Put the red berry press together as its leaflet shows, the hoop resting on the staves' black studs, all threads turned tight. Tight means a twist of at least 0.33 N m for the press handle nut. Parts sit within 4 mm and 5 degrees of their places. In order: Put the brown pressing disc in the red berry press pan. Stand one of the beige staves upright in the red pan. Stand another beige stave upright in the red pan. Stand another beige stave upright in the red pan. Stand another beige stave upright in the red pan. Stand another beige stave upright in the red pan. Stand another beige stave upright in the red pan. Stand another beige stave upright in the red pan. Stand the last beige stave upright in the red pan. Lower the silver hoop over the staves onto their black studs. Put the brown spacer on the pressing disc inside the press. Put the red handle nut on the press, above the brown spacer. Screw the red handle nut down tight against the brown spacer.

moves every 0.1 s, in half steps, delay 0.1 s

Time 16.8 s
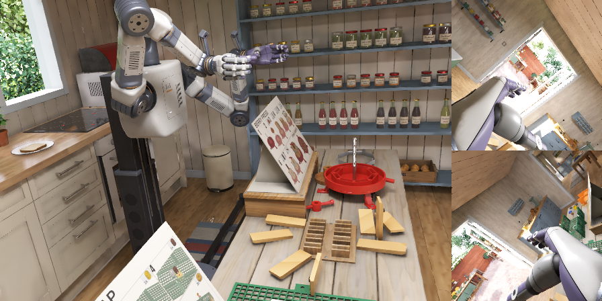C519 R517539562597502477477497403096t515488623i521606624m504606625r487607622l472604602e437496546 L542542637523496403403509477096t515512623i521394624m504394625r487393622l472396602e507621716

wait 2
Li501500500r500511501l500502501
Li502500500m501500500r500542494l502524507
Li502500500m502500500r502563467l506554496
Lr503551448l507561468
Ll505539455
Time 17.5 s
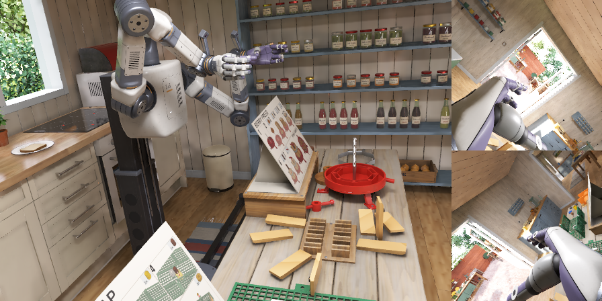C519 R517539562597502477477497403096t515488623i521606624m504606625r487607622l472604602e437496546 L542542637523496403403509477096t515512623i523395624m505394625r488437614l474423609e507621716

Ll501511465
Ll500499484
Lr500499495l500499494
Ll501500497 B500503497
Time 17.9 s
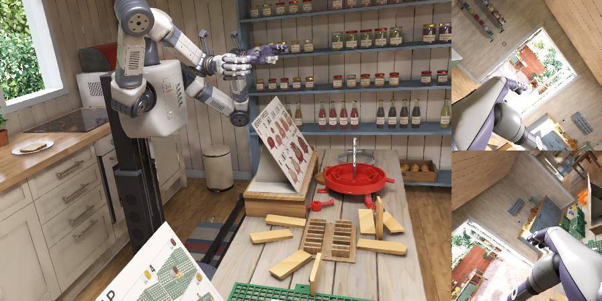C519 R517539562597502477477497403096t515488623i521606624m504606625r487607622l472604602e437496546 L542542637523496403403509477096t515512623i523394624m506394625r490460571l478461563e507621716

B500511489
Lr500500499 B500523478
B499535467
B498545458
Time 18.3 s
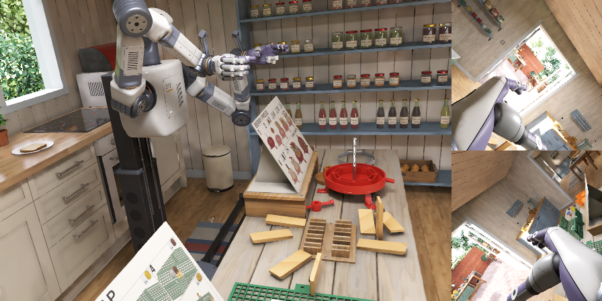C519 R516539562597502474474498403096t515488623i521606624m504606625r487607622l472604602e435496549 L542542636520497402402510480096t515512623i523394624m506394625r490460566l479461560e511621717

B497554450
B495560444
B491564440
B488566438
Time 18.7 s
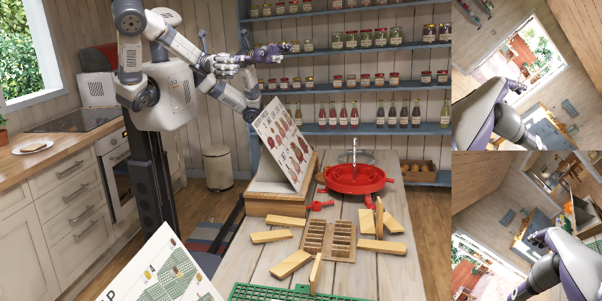C519 R510539570592502461461497408096t515488623i521606624m504606625r487607622l472604602e428496568 L547542639506496400401509494096t515512623i523394624m506394625r490460566l479461560e526621723

B486565438
B483563439
B481557443
B481550450
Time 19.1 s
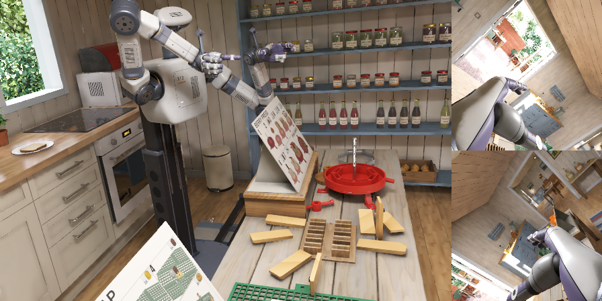C519 R499538582583502445445497417096t515488623i521606624m504606625r487607622l472604602e418496595 L548542644487496401401509512096t515512623i523394624m506394625r490460566l479461560e543621730

B483541457
B486532467
B489521477
B494510488
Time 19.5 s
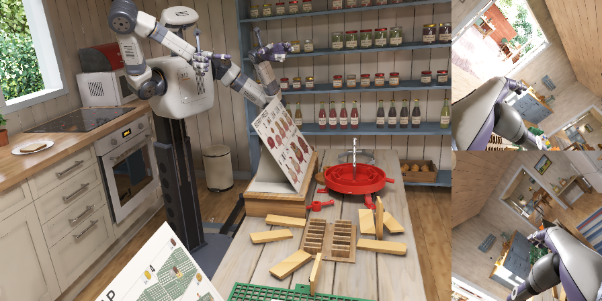C519 R490538594575502434434497425096t515488623i521606624m504606625r487607622l472604602e411496616 L546542648474496403404509525096t515512623i523394624m506394625r490460566l479461560e553621733

hold
hold
hold
hold
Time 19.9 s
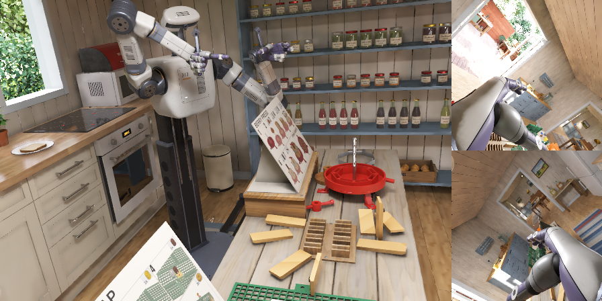C519 R488539594574502433433497426096t515488623i521606624m504606625r487607622l472604602e410496620 L546542648472496404404509527096t515512623i523394624m506394625r490460566l479461560e554621734

hold
hold
hold
hold
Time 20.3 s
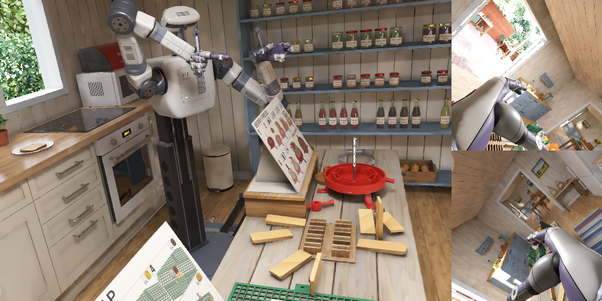C519 R488538595574502433433497426096t515488623i521606624m504606625r487607622l472604602e410496619 L546542648473496404404509527096t515512623i523394624m506394625r490460566l479461560e554621734

R501502498 L501502498
R500512500e500512500 L500512500e500512500
R499528502e500528500 L499528502e500528500
R500544500e503542499 L500544500e497544501
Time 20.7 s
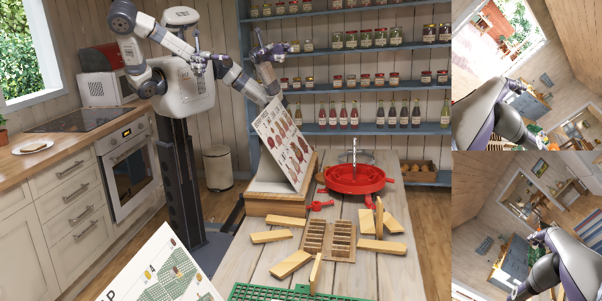C519 R488539594574502433433498426096t515488623i521606624m504606625r487607622l472604602e410496619 L546543648473496404404509527096t515512623i523394624m506394625r490460566l479461560e554622734

R501550498e505546497 L501550498e494550505
R501552498e505546497 L501550498e496550505
R500544500e502544501 L500544500e499544502
R499530502e492538504 L499532502e506534494
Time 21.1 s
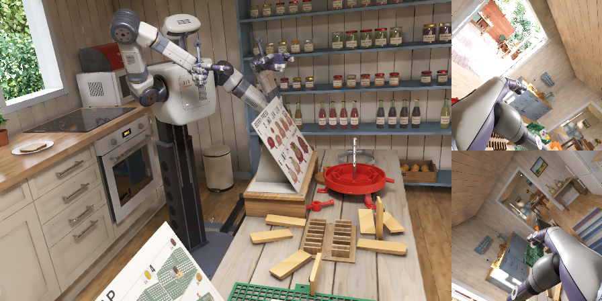C519 R488550594574502433433497426096t515488623i521606624m504606625r487607622l472604602e411505619 L546553648472496404404509527096t515512623i523394624m506394625r490460566l479461560e553632735

R499514502e490524505 Le507518492
L500502500
hold
hold
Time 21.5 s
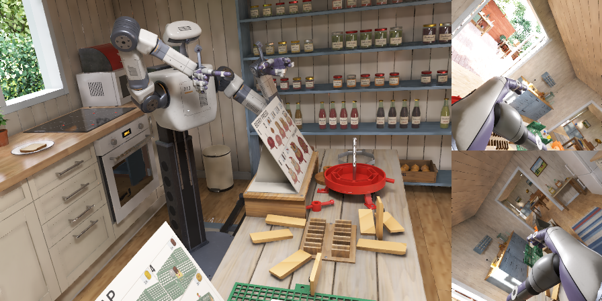C519 R488553594574502433433497426096t515488623i521606624m504606625r487607622l472604602e410511620 L546557648473496404404509527096t515512623i523394624m506394625r490460566l479461560e554636734

hold
L513522500505502497500t500495501i500507501m500506500
L525544500511502493500t500488501i500515501m500512500
L538568499516504488500t500488501i501514501m500512500
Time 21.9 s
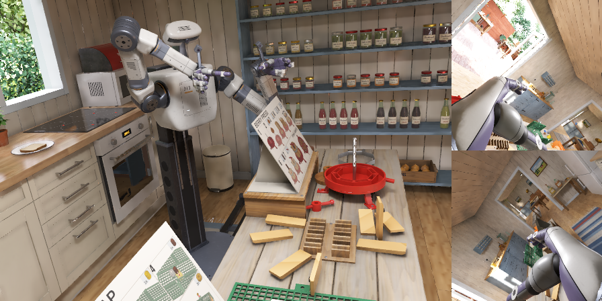C519 R488554594574502433433497426096t515488623i521606624m504606625r487607622l472604602e410510620 L546559648472498404404510528096t515511623i523396625m506395625r490460566l479461560e554636735

L546582500519504485500t500487500i501511500m500512500
L551590499520504483500t500488500i500510500m500512500
L551594497520506483500t500494500i500504500m500510500e492494590
L551596497522506484500t500494500i500504500m500505500e497484583
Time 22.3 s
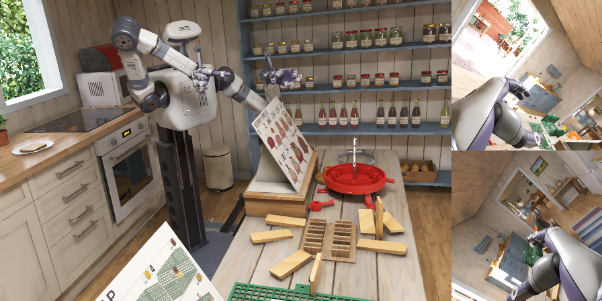C519 R488554595574502433433497426096t515488623i521606624m504606625r487607622l472604602e410510620 L555575648470513406406515532067t515495624i524414626m506411625r490460566l479461560e552639752

L553596498522504484500t500496500l500500499e500480571
L553596498521502486500t500486499i499507499m500505499r500500498l500500498e501478555
L551596497523502486500t500496500i500502500m500503500r500500499l500500499
L551594497525504489500t500502500i500499500m501500500l500500501
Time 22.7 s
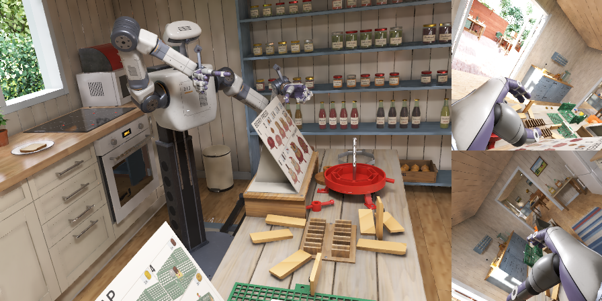C519 R488554595574502433433497426096t515488623i521606624m504606625r487607622l472604602e410511620 L566596647469531410410520538054t515487624i524418625m506417625r490460566l479461559e551635768

L552594495526504491500r500500501l500500501
L554596496527504494500
L552596495527504496500
L552594495528504496500
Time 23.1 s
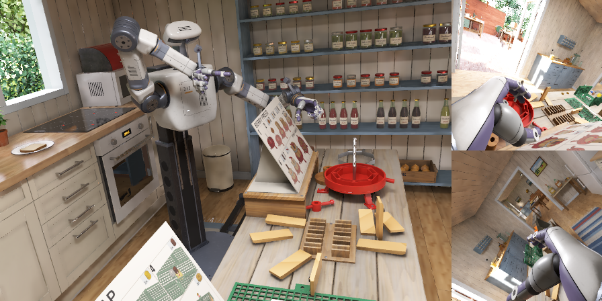C519 R488554595574502433433497426096t515488623i521606624m504606625r487607622l472604602e410511620 L577617647469549418412518544055t515488624i524418625m507418625r490460566l479461560e554629773

L552594495530504497500
L552594495530504499500
L552594495530506499500
L550592495528506498500
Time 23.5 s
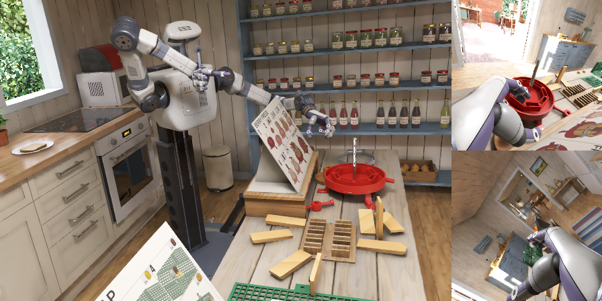C519 R488554595574502433433497426096t515488623i521606624m504606625r487607622l472604602e410511620 L588637647467565431414510550056t515489624i524418625m507418625r490460566l479461560e557626770

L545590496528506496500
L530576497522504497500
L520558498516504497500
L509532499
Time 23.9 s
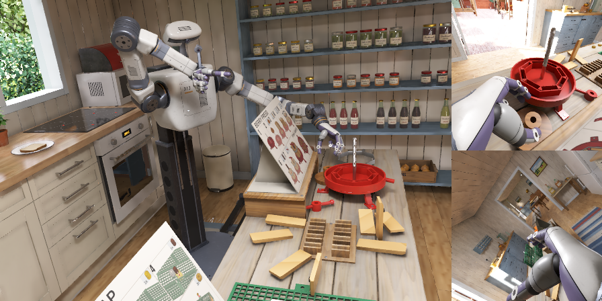C519 R488554595574502433433497426096t515488623i521606624m504606625r487607622l472604602e410511620 L596654647465576445416502555056t515489624i524418625m507418625r490460566l479461560e559627762

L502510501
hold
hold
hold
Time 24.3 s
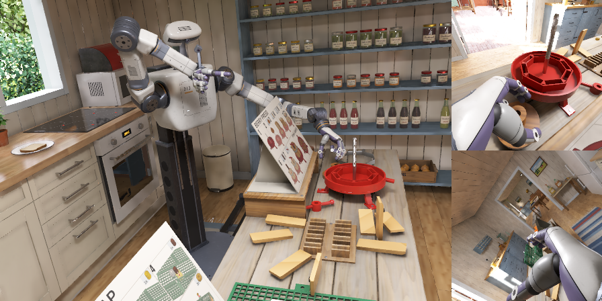C519 R488554595574502433433497426096t515488623i521606624m504606625r487607622l472604602e410511620 L598660647465579449417500556056t515489624i524418625m507418625r490460566l479461560e559628760

L512500508500492500500
L525500521500482500500
L538500531500474500500
L545500537500472500500
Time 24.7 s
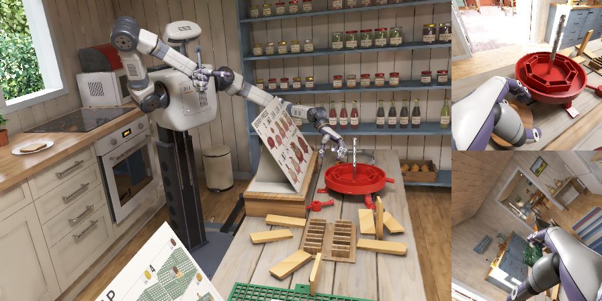C519 R488554594574502433433497426096t515488623i521606624m504606625r487607622l472604602e410511620 L601660648468579447414500551056t515489624i524418625m507418625r490460566l479461560e559628762

L542500534500474500500
L532500525500478500500
L517500514500488500500
hold
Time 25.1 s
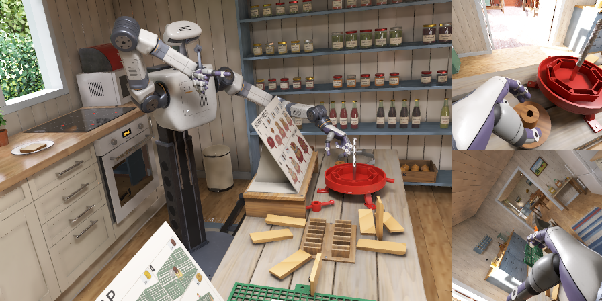C519 R488554595574502433433497426096t515488623i521606624m504606625r487607622l472604602e410511620 L609660655479579442406500534056t515489624i524418625m507418625r490460566l479461560e558628765

hold
hold
L502520492
L504540487
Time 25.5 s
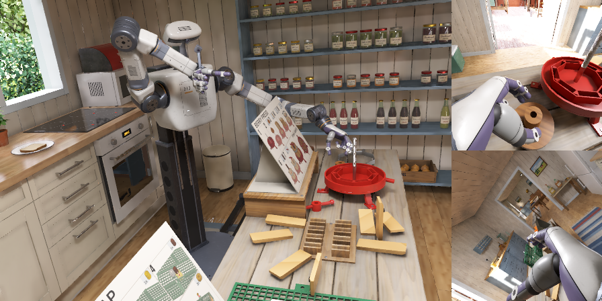C519 R488554595574502433433497426096t515488623i521606624m504606625r487607622l472604602e410511620 L610660656480579442406500533056t515489624i524418625m507418625r490460566l479461560e558628766

L505552485
L507548485t500494500i500505500m500505500
L504536489
L501522492i500505500m500505500
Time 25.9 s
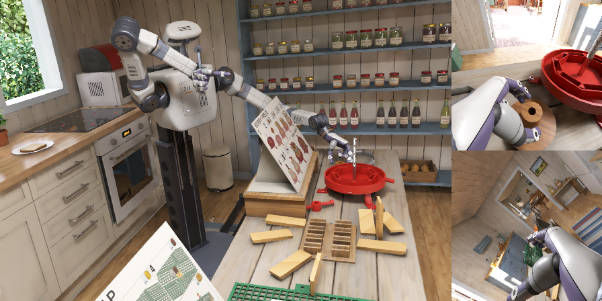C519 R488554594574502433433497426096t515488623i521606624m504606625r487607622l472604602e410511620 L611670652479579442406500533051t515486624i524420625m507420625r490460566l479461560e556632761

L499512497t500496500i500505500m500505500
L498504499t500496500i500505500m500505500
Li500505500m500505500
L501500498t500496500i500505500m500505500
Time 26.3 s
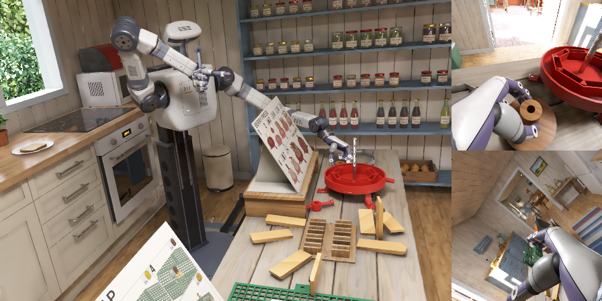C519 R488554595574502433433497426096t515488623i521606624m504606625r487607622l472604602e410511620 L611673652480579442406500533040t515481624i524426625m507426625r490460566l479461560e555633760

L501502498t500496500i500501500m500505500
Lt500497500i500501500m500501500
L498502499t500491498i500503499m499502499r500500498l500499498
Lt501486497i499507499m499505498r500500497l501500497
Lt501486497l501500497
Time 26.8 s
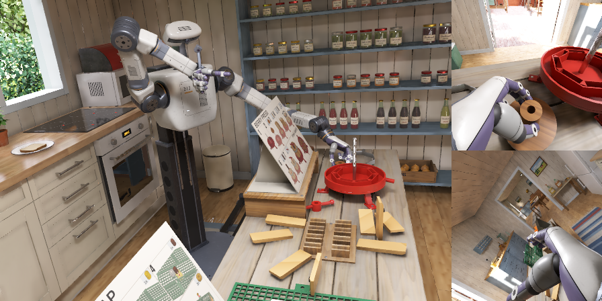C519 R488554595574502433433497426096t515488623i521606624m504606625r487607622l472604602e410511620 L611673652480579442406500533037t515480625i524428626m507428626r490460566l479461560e555633760

L500502500t501486497i499509498m500508498r500500497l501500497
Lr500500497
Ll500500498
L500498500r500500497l500500498
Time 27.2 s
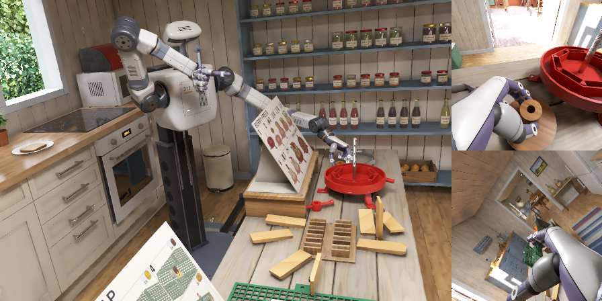C519 R488554595574502433433497426096t515488623i521606624m504606625r487607622l472604602e410511620 L611673652480579442406500533035t515479624i524429625m506429625r490460562l479461555e555633760

L500478500
L503454499t500485497m500506498r500499497l500499498e513480506
L511424493498502499500e523468501
L517408486500506500500
